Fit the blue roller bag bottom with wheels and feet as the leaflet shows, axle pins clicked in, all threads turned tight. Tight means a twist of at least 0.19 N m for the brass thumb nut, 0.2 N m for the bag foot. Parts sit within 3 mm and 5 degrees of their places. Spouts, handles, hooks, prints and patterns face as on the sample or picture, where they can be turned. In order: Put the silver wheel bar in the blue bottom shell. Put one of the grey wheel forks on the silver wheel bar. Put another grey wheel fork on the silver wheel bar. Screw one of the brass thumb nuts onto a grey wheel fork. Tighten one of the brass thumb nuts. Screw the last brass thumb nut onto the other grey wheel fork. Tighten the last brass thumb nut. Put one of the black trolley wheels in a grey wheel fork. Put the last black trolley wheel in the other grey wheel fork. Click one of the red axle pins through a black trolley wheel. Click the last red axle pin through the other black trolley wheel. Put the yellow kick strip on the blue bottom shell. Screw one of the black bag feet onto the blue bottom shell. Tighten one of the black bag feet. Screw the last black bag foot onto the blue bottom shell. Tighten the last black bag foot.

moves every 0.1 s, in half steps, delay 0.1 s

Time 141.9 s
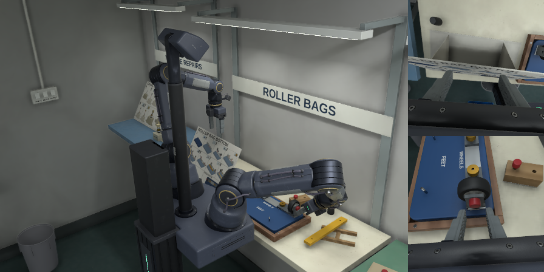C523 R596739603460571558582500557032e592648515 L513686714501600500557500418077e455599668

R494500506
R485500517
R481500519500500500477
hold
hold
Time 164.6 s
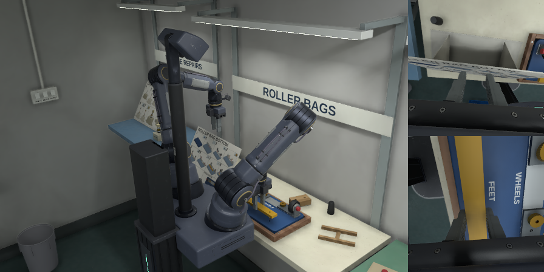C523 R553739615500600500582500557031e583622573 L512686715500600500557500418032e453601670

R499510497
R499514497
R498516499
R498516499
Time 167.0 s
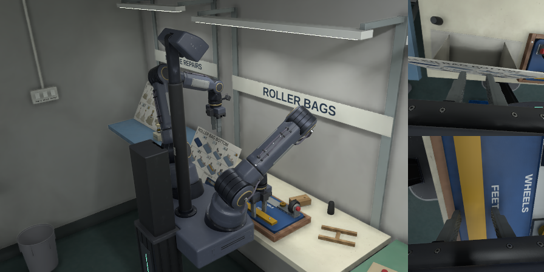C523 R553748615500600500582500557050e586627579 L512686715500600500558500418032e453601670

R520440467500522500500e482452424 L525500564500432500500
R538440441500540500500e474444396 L524500565502428501500e527526551
R552448417500554500500e465446379 L525500564502428501500
R558460407500558500500 L523502563503430499500
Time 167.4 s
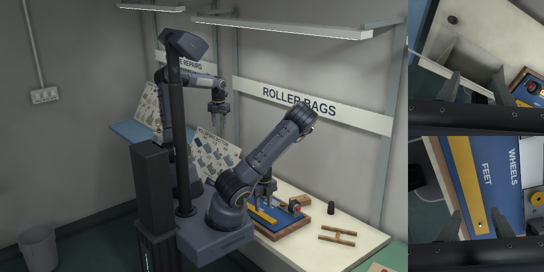C523 R558736607500600501591500541050e583619565 L517686728500600500589500454052e459605679

R562468404500558500500 L522508564501430498500
R562470404500558500500 L518516564500428500500
R563470403498558499500 L511530560500428500500
R563468403498558499500 L503540553502428501500
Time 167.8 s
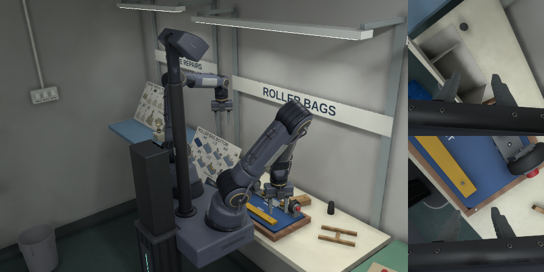C523 R571729587500600501600500500050e571609542 L522689741500600499600500503052e466610688

R564468405500556500500 L493550543503430499500
R564468405500558500500 L487558534503430499500
R562470404500558500500 L480562525501430498500
R561470406497556501500 L479562520500430500500
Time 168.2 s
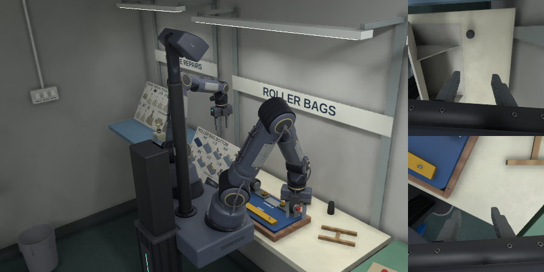C523 R584723568500600501592500460050e555603531 L520700750500600500586500550052e471615694

R562470404497556501500 L476564516500428500500e508520519
R561470406500556500500 L477564514502428501500e508520519
R553472415500550500500 L475564515502430501500
R545476429498542499500 L476566513500428500500
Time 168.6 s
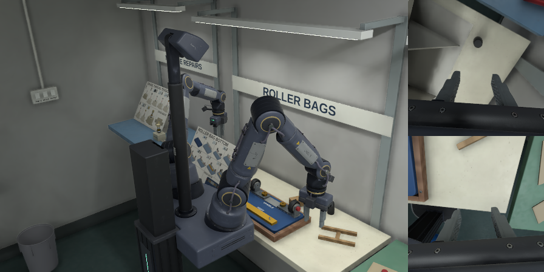C523 R597717549500600501569501427050e548601529 L516713754499600500551500586052e473619698

R525488459498524499500 L477564514501430498500
L477564514501430498500
L477564514502430501500
L480566514502430501500
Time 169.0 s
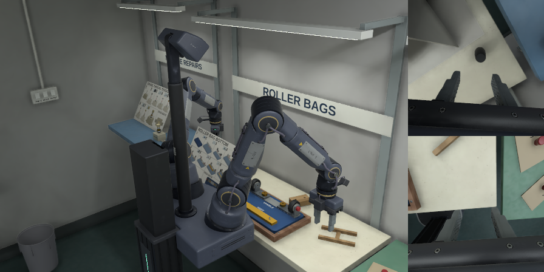C523 R602715542500600500557500418050e548601528 L511727757500600500504500600052e476624701

R500498500500500500500 L487564511500442500500
L490560505500458500500
R498500499 L493538500500478500500
L498514499
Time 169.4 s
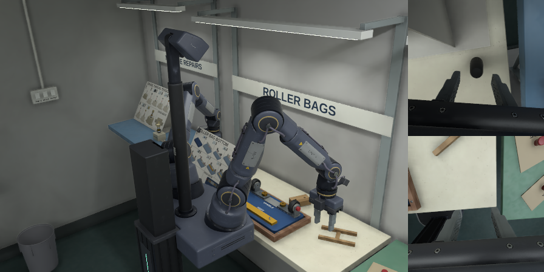C523 R602715542500600500557500418050e548601528 L509740759499600499467500594052e480631705

L498498499
hold
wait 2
L498514499
L498530499500498500500e500518512
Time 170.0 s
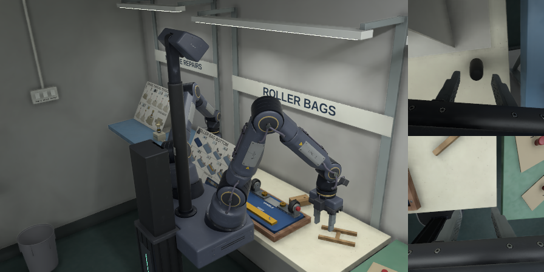C523 R602715542500600500557500418050e548601528 L509741759500600500466500594052e481632706

L498544499e502526515
L498546499e504530516
L498550499
L498546499503500499500
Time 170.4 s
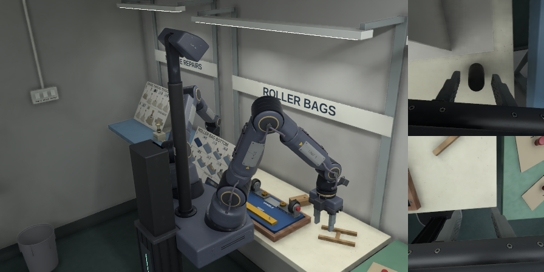C523 R602715542500600500557500418050e548601528 L509750759500600499465501594052e481636709

L498534499
L498518499
hold
hold
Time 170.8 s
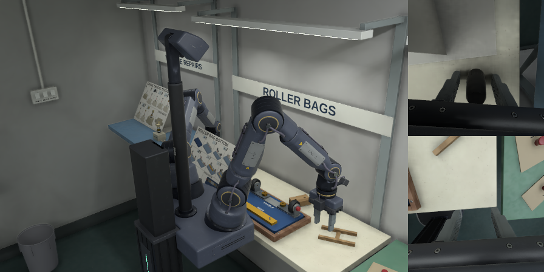C523 R602715542500600500557500418050e548601528 L509756759500600500465500594052e483641711

L499498497500500500466
hold
hold
hold
hold
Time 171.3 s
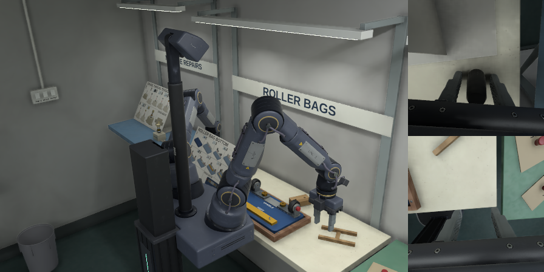C523 R602715542500600500557500418050e548601528 L509756759500600500465500594040e483641711

hold
hold
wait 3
L501474498
L507450492500502500500
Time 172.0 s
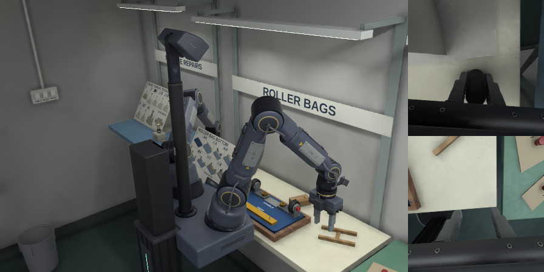C523 R602715542500600500557500418050e548601528 L509756759500600500465500594028e483641711

L525432470500512500500
L544434447500524500500
L560444427500532500500
L570460414500534500500
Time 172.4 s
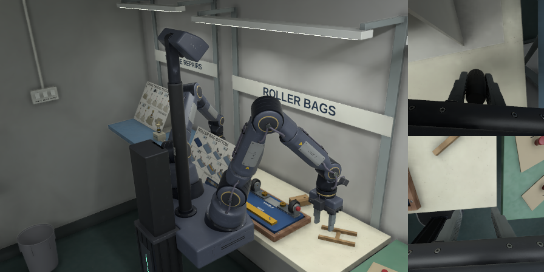C523 R602715542500600500557500418050e548601528 L515743752500600501476499597028e483632706

L576472408498536499500e522468467
L575476410498536499500e522476471
L572478410500534500500e526478472
L576476408500534500500
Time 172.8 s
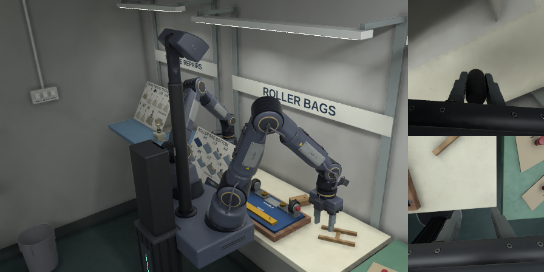C523 R602715542500600500557500418050e548601528 L530738734500600500501500600028e488624698

L576474408500536500500
L575474410498536499500
L575474410498534499500
L572476410499534502500
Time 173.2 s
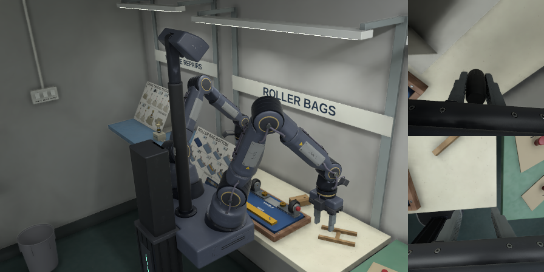C523 R602715542500600500557500418050e548601528 L546733715500600500526500597028e494620691

L572474408500534500500e535496472
L566474405500534500500e531496472
L549476399500534500500e525490470
L531476390500536500500
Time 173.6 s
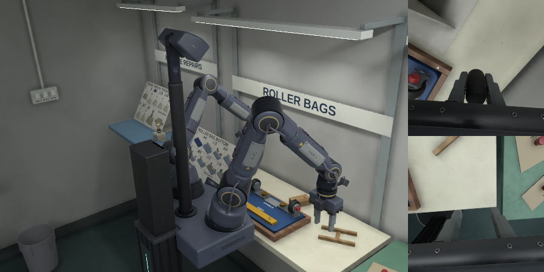C523 R602715542500600500557500418050e548601528 L560728696500600500548500588028e501618685

L502480387498536499500
L479484387498534499500
L458488391498534499500
L444490392500536500500
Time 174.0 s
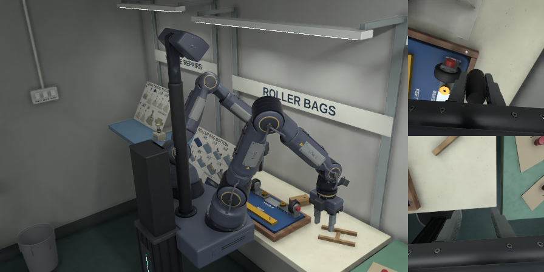C523 R602715542500600500557500418050e548601528 L561724673500600500568500573028e503614678

L433496397500536500500
L428502403500534500500e480478474
L423510407500534500500
L424518413497534501500
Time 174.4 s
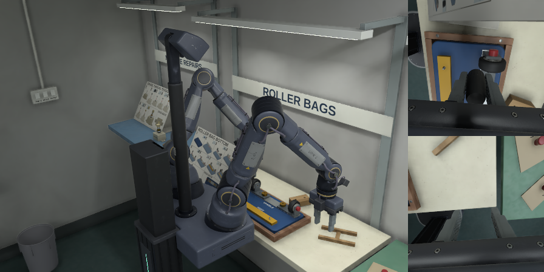C523 R602715542500600500557500418050e548601528 L547724652500600501584499554028e499607671

L442534430497526501500
L458544449499518502500
L477534472
hold
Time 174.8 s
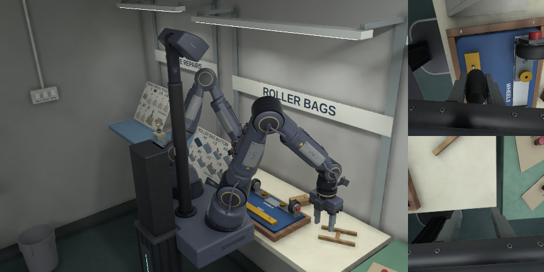C523 R602715542500600500557500418050e548601528 L537731639500600500592500538028e502606665

hold
L496498502
L497502501
L497524501
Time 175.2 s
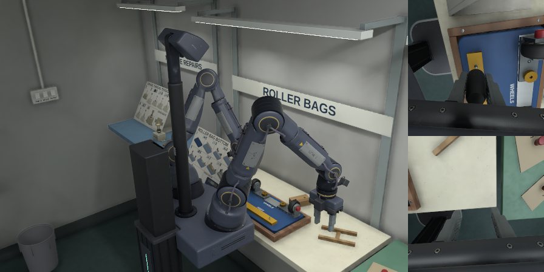C523 R602715542500600500557500418050e548601528 L536732639500600500592500538028e503607664

L497544501
L496544502
L497530501
L497518501
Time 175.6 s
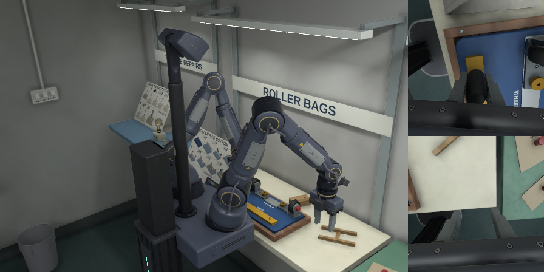C523 R602715542500600500557500418050e548601528 L536740639499600500592501538028e510610661

L497514501
L499512502
L497512501e512504484
hold
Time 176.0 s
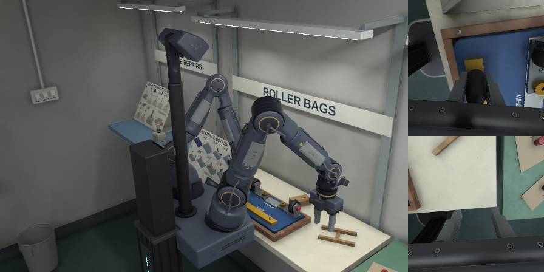C523 R602715542500600500557500418050e548601528 L536743639500600500592500539028e513612660

L498502499
hold
hold
L498502499500548500500
L498502499500596500500
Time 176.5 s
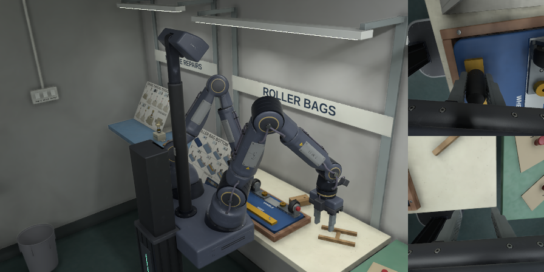C523 R602715542500600500557500418050e548601528 L536743639500600500593500537028e514612658

L498502499498620499500e499518548
L498502499498622499500
L497502498500622500500
L497502498498624499500e499524548
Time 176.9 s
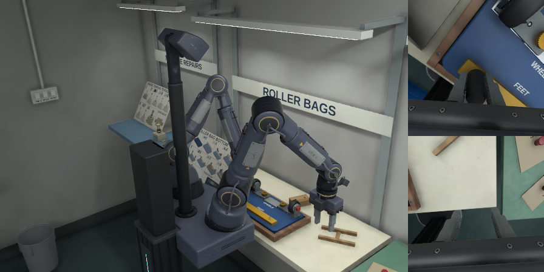C523 R602715542500600500557500418050e548601528 L536743639500600500590500457028e514614666

L497502498498622499500
L497502498500624500500
L496502500499622502500
L496502500497624501500e495528544
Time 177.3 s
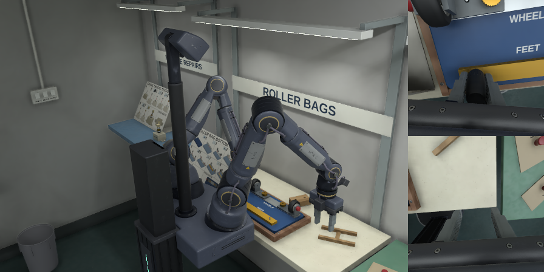C523 R602715542500600500557500418050e548601528 L536743639500600501527501404028e513618674

L496502500499624502500
L496502500499622502500
L496502500499622502500e497528536
L497502501499624502500
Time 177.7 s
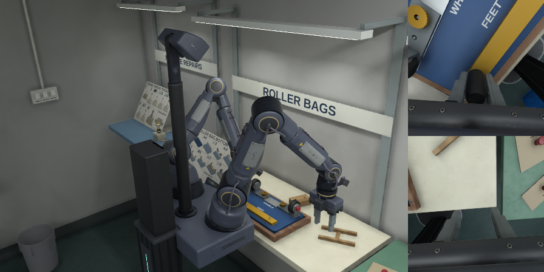C523 R602715542500600500557500418050e548601528 L536743639500600500445500417028e512622680

L497502501499622502500
L497502501499622502500
L497502501499622502500
L497502501500622500500
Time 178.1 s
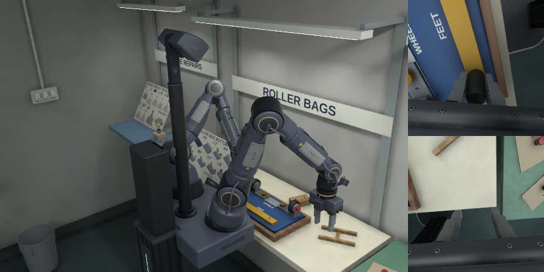C523 R602715542500600500557500418050e548601528 L536743639500600500401500486028e511627686

L497500501500624500500e498526527
L497500501500624500500
L499500502500624500500
L499500502500622500500
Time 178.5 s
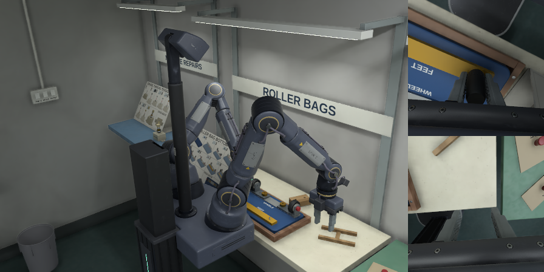C523 R602715542500600500557500418050e548601528 L536743639500600500425500566028e511631691

L499500502500622500500e499522518
L499500502500620500500
L499500502500620500500
L500500500500622500500e501520514
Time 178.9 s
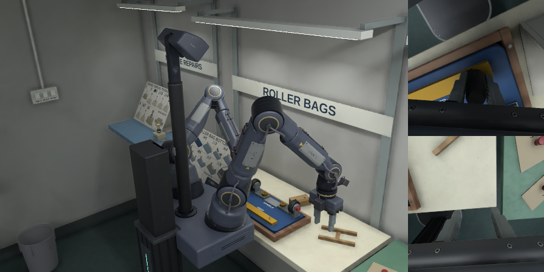C523 R602715542500600500557500418050e548601528 L536743639500600500500500600028e510635694

L500500500500622500500
L500500500500612500511
L500500500500574500500
L498500499500532500500
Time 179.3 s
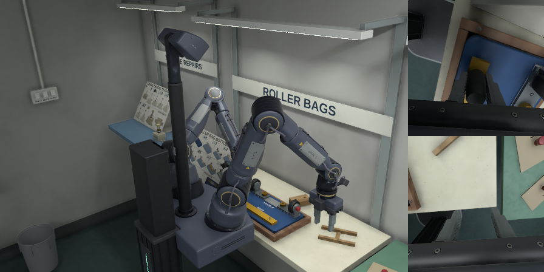C523 R602715542500600500557500418050e548601528 L536743639500600500572500569028e510638696

hold
L497500501500492500500
L497498501501450498500e499496497
L497496501501404498500
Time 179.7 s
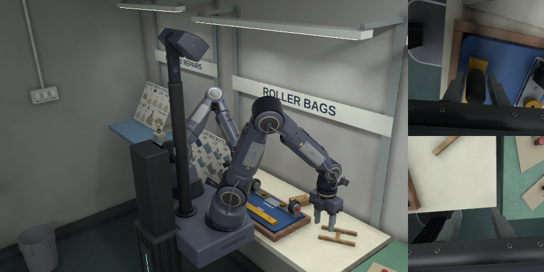C523 R602715542500600500557500418050e548601528 L536744639500600500573500568039e510638696

L498496499500376500500
L498498499500374500500e501484487
L498500499500372500500
L497500501500372500500
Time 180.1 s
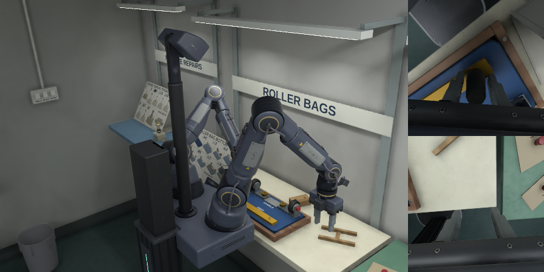C523 R602715542500600500557500418050e548601528 L536743639500600500498500600039e510635694

L497498501500372500500e502482485
L497498501500374500500
L497498501502372501500
L498500499502374501500e506484483
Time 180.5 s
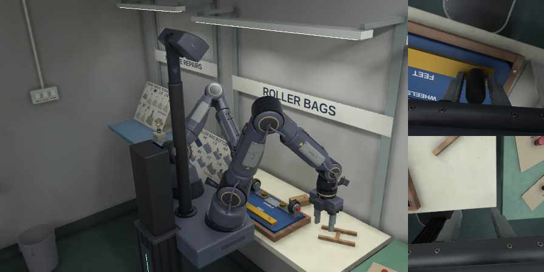C523 R602715542500600500557500418050e548601528 L536743639500600500421500561039e511631691

L498500499500374500500
R497498501 L498500499500372500500
L497498501500372500500
L497498501500374500500e502480478
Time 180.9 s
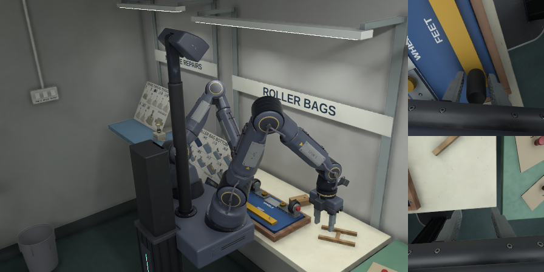C523 R602715542500600500557500418050e548601528 L536743639499600500403499476039e512628687

L496498500500372500500
L498500499500372500500
L498500499502370501500e503480472
L498500499500372500500
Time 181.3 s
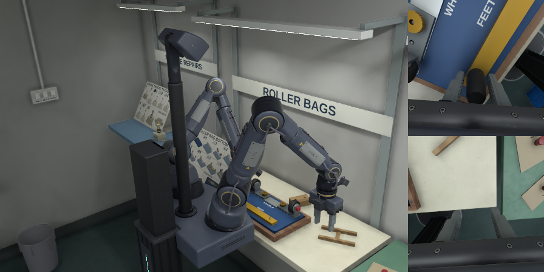C523 R602715542500600500557500418050e548601528 L536743639500600499457499410039e512623681

L497498501500370500500
L497498501500372500500
L497498501500374500500e504480463
L498500499500372500500
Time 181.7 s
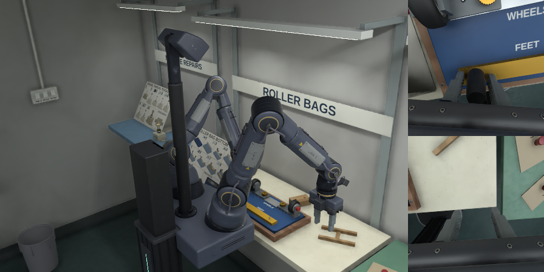C523 R602715542500600500557500418050e548601528 L536743639500600499544500410039e512618674

L497500501500374500500
L497500501500372500500e504482454
L497498501500370500500
L498498499500372500500
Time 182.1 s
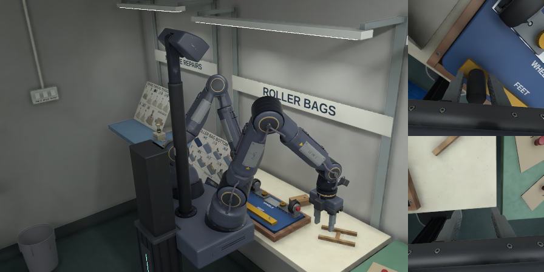C523 R602715542500600500557500418050e548601528 L536743639500600499598500479039e513614665

L498498499502374501500
L497500501502382501478e506484424
L497500501500424500500
L499498502501470498500
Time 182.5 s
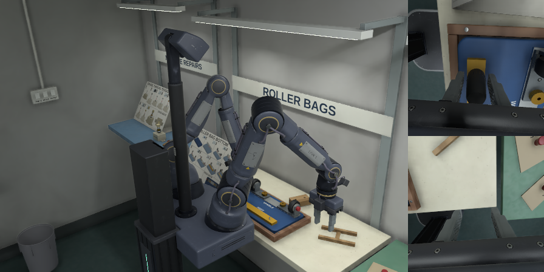C523 R602715542500600500557500418050e548601528 L536743639500600500585500553039e514611653

hold
hold
hold
hold
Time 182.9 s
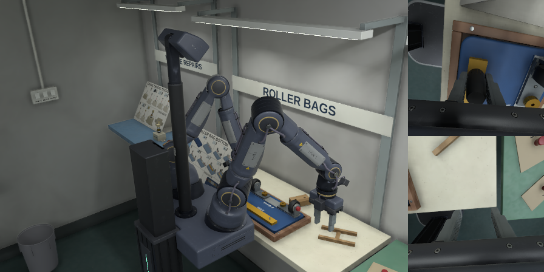C523 R602715542500600500557500418050e548601528 L536743639500600500577500564029e514610650

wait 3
L497500501
hold
hold
L497500501500550500500e501500505
L497500501500600500500
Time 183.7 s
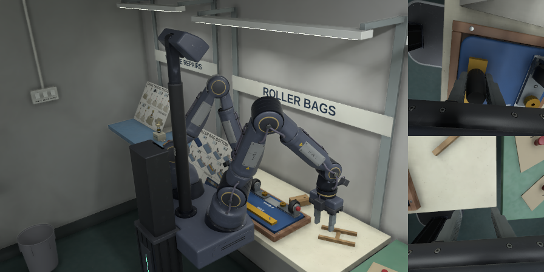C523 R602715542500600500557500418050e548601528 L536743639500600500578500562029e514610650

L497500501500624500500
L497500501498626499500
L497500501499626502500
L496500500500626500500
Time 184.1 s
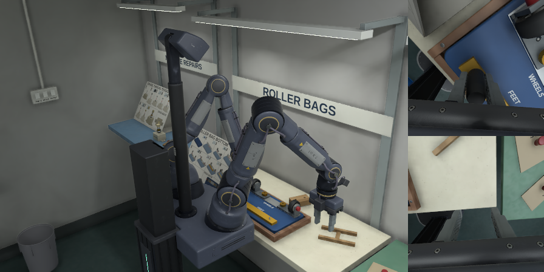C523 R602715542500600500557500418050e548601528 L536743639500600500598500481029e514611656

L496500500500628500500
L496500500499628502500e496524561
L497500501499626502500
L497500501499626502500
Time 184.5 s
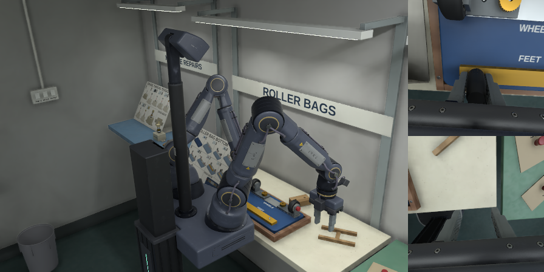C523 R602715542500600500557500418050e548601528 L536743639500600500545500411029e513614666

L497500501499624502500
L497500501500626500500
L496500500500628500500
L496500500499628502500e498528543
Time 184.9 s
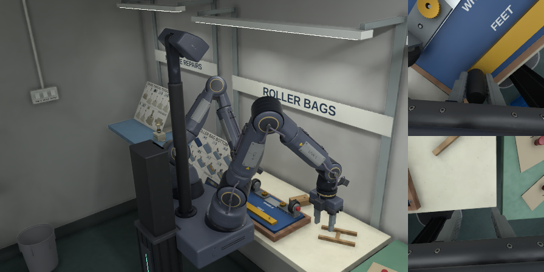C523 R602715542500600500557500418050e548601528 L536743639500600500460500409029e512619675

L496500500499626502500
L497500501500626500500
L497500501500628500500
L497500501500630500500
